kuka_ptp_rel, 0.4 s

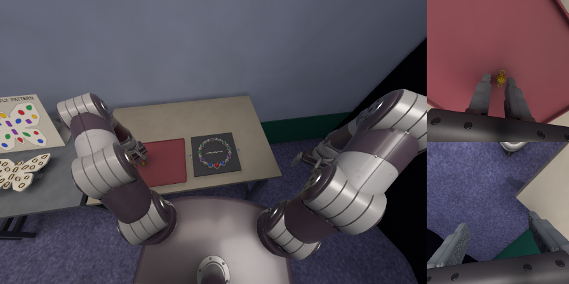R joints 37 18 27 110 0 26 -13, 326 -390 138, 0 0 -100, 43 91 0, 94. L joints 37 31 38 90 2 21 8, 357 410 45, 0 -2 -100, -73 68 -1, 25. Torso joints 746. Base. Camera 12 6 790, 55 4 -83, 7 -100 0

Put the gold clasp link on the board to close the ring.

R: PTP_REL {A1 0.00, A2 -0.07, A3 0.01, A4 0.07, A5 0.00, A6 -0.03, A7 0.00}
L: PTP_REL {A1 0.79, A2 0.59, A3 0.15, A4 -0.40, A5 0.09, A6 -0.38, A7 0.67}
